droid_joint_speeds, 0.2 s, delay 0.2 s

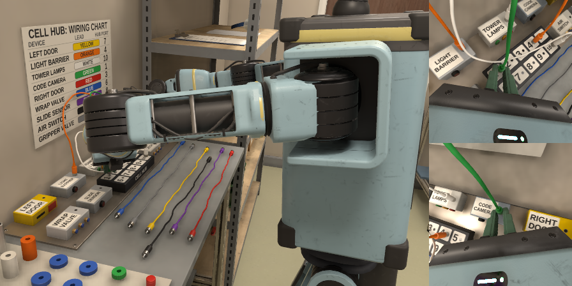R joints 79 16 -83 29 103 -41 -37, 717 -191 66, 51 39 -77, 61 -79 0, 12. L joints 87 25 -107 82 61 -32 34, 583 47 64, 49 -42 -77, -65 -76 0, 12. Torso joints 519. Base. Camera -64 846 546, 35 -86 -36, -91 -40 6

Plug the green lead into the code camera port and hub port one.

[-0.03, -0.22, 0.15, -0.46, 0.11, -0.05, -0.36, 1.00, -0.06, -0.03, 0.00, -0.08, -0.03, 0.04, -0.02, 1.00, -0.002, -0.002, 0.000, 0.00]
